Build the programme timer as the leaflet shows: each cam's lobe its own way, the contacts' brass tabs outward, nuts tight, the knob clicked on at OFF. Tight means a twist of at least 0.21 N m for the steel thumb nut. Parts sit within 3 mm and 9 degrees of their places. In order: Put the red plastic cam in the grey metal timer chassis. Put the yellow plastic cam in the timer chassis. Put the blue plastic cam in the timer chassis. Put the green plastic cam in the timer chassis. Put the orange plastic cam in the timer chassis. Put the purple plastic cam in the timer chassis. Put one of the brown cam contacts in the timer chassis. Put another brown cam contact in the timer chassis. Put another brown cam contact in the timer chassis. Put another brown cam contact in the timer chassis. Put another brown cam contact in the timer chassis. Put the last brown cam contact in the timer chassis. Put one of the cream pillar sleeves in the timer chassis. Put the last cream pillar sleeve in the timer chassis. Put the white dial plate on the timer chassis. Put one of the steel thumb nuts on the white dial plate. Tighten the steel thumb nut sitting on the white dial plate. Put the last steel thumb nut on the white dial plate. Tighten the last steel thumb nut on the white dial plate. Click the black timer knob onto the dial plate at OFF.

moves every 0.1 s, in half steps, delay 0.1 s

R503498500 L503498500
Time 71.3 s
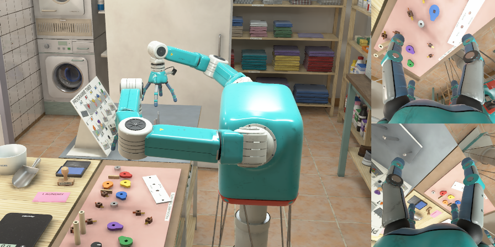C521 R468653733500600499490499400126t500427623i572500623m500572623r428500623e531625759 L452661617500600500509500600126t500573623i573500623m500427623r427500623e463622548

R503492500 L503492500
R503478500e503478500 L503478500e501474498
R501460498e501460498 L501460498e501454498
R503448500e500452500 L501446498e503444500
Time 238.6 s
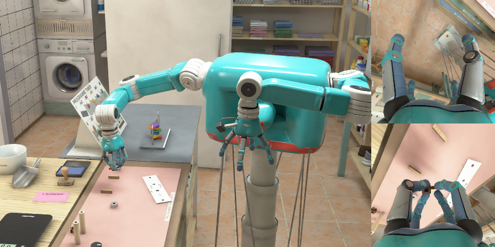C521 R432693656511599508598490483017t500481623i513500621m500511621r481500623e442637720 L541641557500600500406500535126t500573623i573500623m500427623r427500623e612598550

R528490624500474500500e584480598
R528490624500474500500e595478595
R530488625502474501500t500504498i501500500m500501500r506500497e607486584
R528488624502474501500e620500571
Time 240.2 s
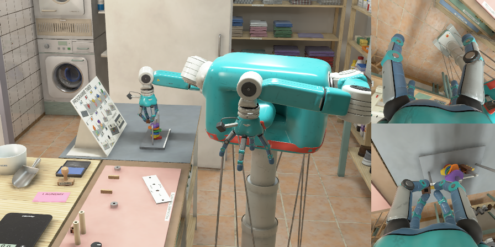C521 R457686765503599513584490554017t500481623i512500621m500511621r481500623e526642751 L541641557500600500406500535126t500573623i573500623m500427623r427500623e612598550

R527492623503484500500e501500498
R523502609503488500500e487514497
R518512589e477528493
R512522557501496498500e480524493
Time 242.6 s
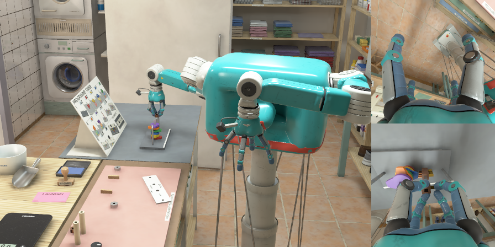C521 R463692796502599512578491562017t500481623i512500621m500511621r481500623e523647750 L542641557500600500406500535126t500573623i573500623m500427623r427500623e612598550

R500508503498502499500r506498497
R502508501r507498498
R500508500r507498498
R500522500r507498498
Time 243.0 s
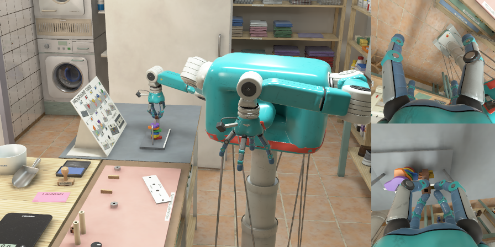C521 R463694796503599511579491561016t500481623i512500621m500511621r481500623e521648750 L542641557500600500406500535126t500573623i573500623m500427623r427500623e612598550

R500536500r507498497
R500534500r507498497
R500526500r507498497
R501514498r506498497
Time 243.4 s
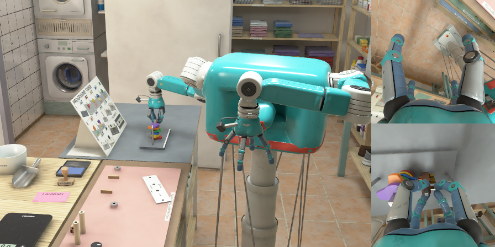C521 R463701796503599511579491561016t500481623i512500621m500511621r481500623e521650749 L541641558500600500406500535126t500573623i573500623m500427623r427500623e612598550

Rr506498497
Rr506498498
Rr506498498
Rt500504499r505498498
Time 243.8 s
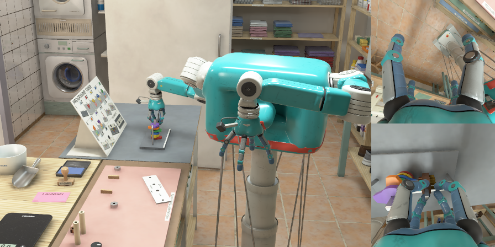C521 R463703796503599511579491561016t500481623i512500621m500511621r481500623e521651748 L541641558500600500406500535126t500573623i573500623m500427623r427500623e612598550

Rt500501500r502499499
Rt500499500i501500500m500501500r499500500
Rt500498500i502500500m500502500r498500500
R500498500t500497500i504500500m500504500r497500500
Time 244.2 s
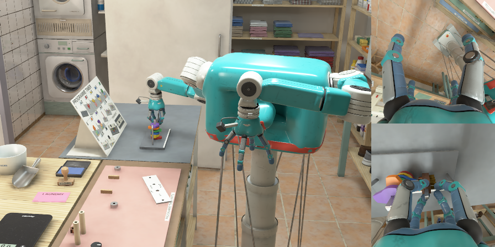C521 R463703796503599511579491561017t500480623i512500621m500511621r481500623e521651748 L541641558500600500406500535126t500573623i573500623m500427623r427500623e612598550

Rt500496499i505500500m500505500r496500499
Rt500489500i514500502m500515502r489500500
Rt500491500i514500502m500515502r491500500
Rt500495500m500513502
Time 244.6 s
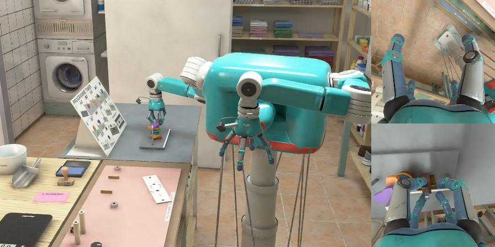C521 R463703796503599511579491561034t500472623i521500622m500520621r474500623e521651748 L541641557500600500406500535126t500573623i573500623m500427623r427500623e612598550

Ri506500501r498500500
R500492500i503500501
R500468500e500494503
R501440498e503484508
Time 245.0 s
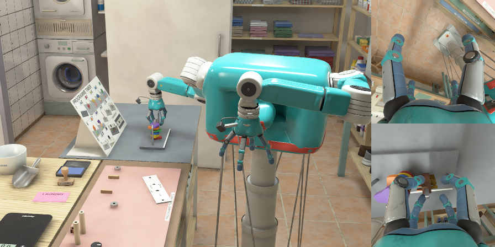C521 R463702796503599510579491561046t500469623i529500623m500529623r470500623e521651748 L541641557500600500406500535126t500573623i573500623m500427623r427500623e612598550

R494422476i501500500e509478511
R485420447499502502500t500503500i498500499m500498500r502500500e510486506
R473446411499504502500t500503499i494500498m500496499r505500499e504508495
R466476386497506500500t500502500i498500500m500499500r502500500e495528485
